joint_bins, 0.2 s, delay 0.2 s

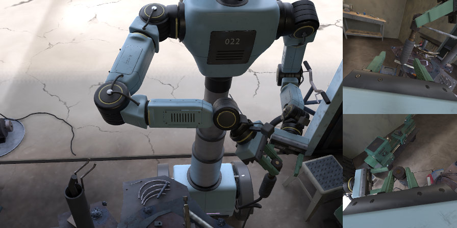R joints 76 26 -84 110 -124 48 29, 457 80 287, 36 68 -64, 88 -48 -1, 31. L joints -21 14 -10 129 -145 24 -24, 406 138 197, 89 -45 -11, -45 -89 1, 75. Torso joints 449. Camera 909 -221 989, -68 3 -73, 4 100 0

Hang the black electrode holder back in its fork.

130 158 136 153 122 143 150 0 118 135 130 132 132 121 127 175 128
